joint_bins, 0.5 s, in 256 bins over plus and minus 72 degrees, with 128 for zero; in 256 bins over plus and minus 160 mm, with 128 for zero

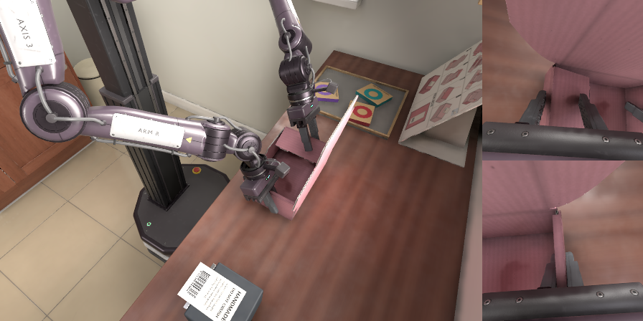R joints 15 24 -55 77 -1 -50 61, 498 -116 22, 48 -2 -88, -4 -100 1, 9. L joints 24 36 -63 88 -18 -37 88, 504 93 79, 50 -25 -83, -3 -96 27, 50. Torso joints 925. Base. Camera 628 -494 679, -34 54 -77, 85 52 -1

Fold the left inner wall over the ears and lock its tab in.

128 128 128 128 128 128 128 18 136 116 113 117 137 102 118 86 128 128 128 128
